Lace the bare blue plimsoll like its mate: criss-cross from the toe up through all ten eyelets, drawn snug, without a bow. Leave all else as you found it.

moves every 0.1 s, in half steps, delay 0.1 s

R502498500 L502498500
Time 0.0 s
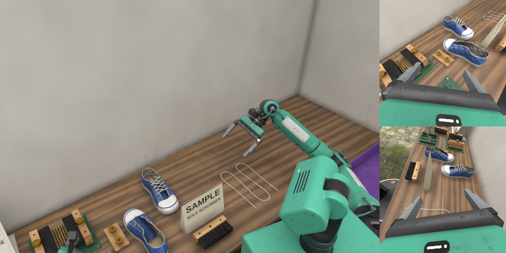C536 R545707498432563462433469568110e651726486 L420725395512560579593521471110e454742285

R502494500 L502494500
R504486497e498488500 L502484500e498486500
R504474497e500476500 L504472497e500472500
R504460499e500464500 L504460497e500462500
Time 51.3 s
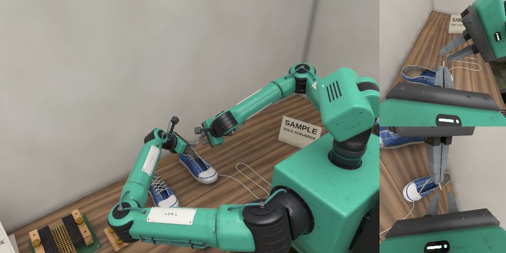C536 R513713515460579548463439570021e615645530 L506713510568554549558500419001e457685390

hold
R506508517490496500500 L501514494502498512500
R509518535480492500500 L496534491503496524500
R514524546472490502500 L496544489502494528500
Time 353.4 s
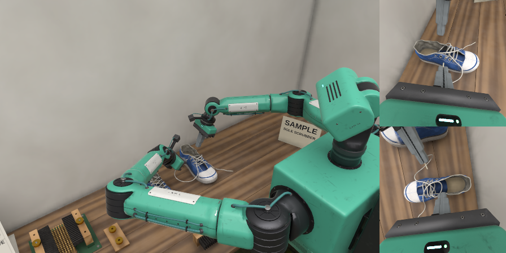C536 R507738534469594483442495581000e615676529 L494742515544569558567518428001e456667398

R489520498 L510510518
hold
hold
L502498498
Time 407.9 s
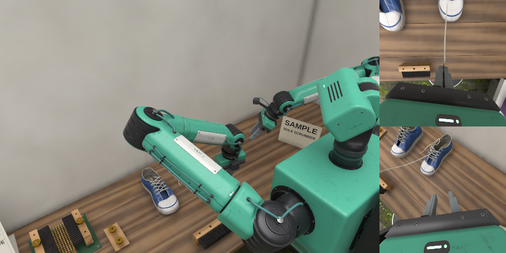C536 R568714523447585504509500600029e686639528 L538719466499600504593500538002e473620416

L503432516508532509500
L499446527507532513500
L497458533507532515500
L498466537508530517500
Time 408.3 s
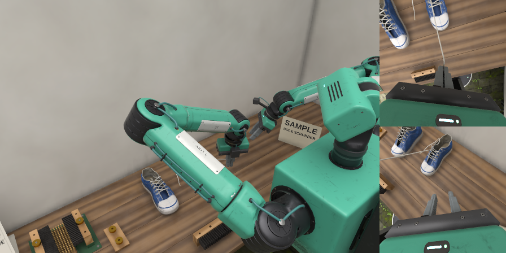C536 R568714523447585505509500600029e686639528 L538706471493599510599506513002e475612413

R498494498500498502500 L496468538508530519500
R490480500499490506500 L496468540508530519500
R482466502496482511500 L494470542508530519500
R476454503495478515500 L494474542508530519500
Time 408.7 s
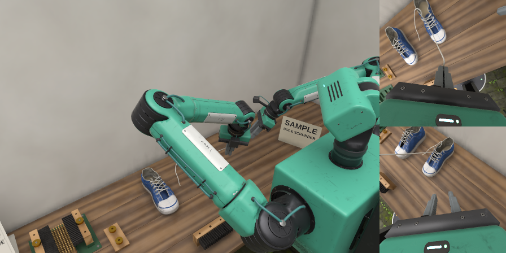C536 R567711523444583501504501600029e686639528 L538699480483597518598519491002e481607416

R472448504495474517500 L492476542508530519500
R472448504496472519500 L493478544508530519500e521488512
R469450500496472519503 L493480544510530518500e521490512
R469452498496472519500 L493484544508530519500e515496513
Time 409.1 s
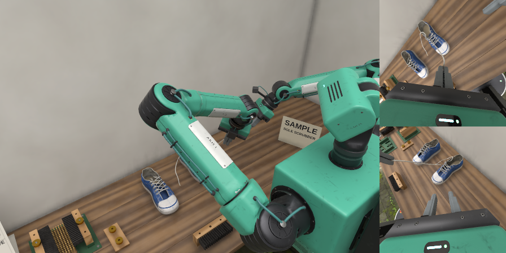C536 R561701525435575486484504599030e688641528 L536695491475592529589534471002e485605419

R466456495496472519503 L491486547508530517500e513500514
R462460494496472519500 L490488549508530517500e511502514
R459464490496474519505 L489490547508530519500e509502514
R458468486496474519500 L491492547508530519500e509504514
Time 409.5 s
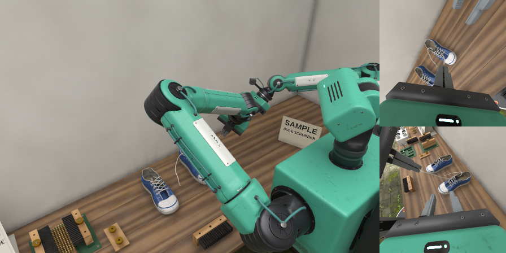C536 R553692524430564470463504593041e685646530 L535692502470587540575547454002e489604421

R458472484495472517503 L491490547510530516500e509506512
R460476484495474515500 L493490544508528517500
R464480485495480515500 L493492536507524515500
R480488490498488509500 L496496519504514507500
